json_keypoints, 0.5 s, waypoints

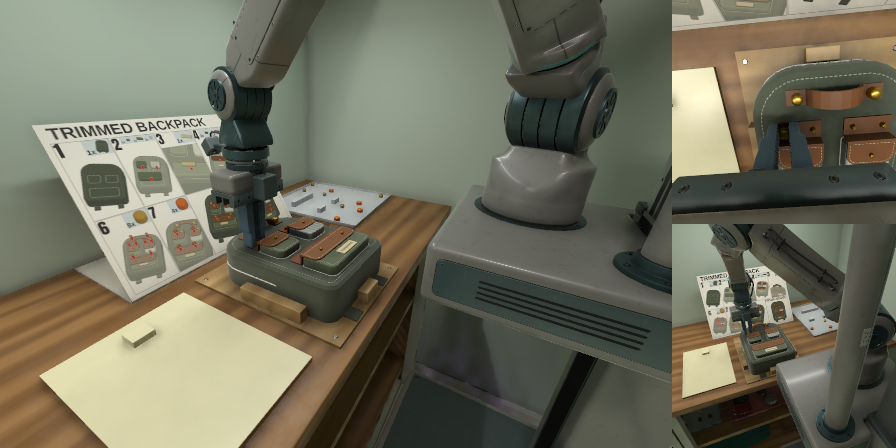R 450 256 91, 0 0 -100, 2 -100 0, 11. Base. Camera 94 587 324, 46 -79 -40, -86 -52 3
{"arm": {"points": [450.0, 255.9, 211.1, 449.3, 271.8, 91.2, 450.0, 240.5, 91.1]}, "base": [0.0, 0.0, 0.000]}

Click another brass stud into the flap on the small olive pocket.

{"arm": {"points": [450.1, 256.2, 211.8, 449.1, 279.6, 91.9, 450.2, 233.3, 91.8]}, "base": [0.0, 0.1, 0.000]}
